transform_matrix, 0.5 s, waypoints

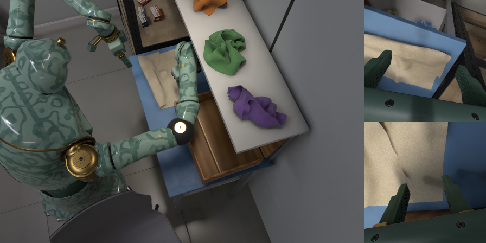R 634 -110 53, 1 3 -100, 99 -14 0, 50. L 483 98 135, 21 -17 -96, 27 96 -11, 97. Base. Camera 237 -623 1144, 23 32 -92, 80 -59 0
right matrix: 0.141 0.990 0.005 0.634 0.989 -0.141 0.031 -0.110 0.032 0.001 -0.999 0.053; gripper: 0.050
left matrix: -0.940 0.270 0.209 0.483 0.238 0.957 -0.169 0.098 -0.245 -0.109 -0.963 0.135; gripper: 0.097
base: 0.000 0.000 0.000

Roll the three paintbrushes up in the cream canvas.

right matrix: 0.350 0.937 0.004 0.633 0.937 -0.350 0.025 -0.120 0.025 -0.005 -1.000 0.048
left matrix: -0.955 -0.013 0.298 0.515 -0.054 0.990 -0.129 0.080 -0.293 -0.139 -0.946 0.113; gripper: 0.083
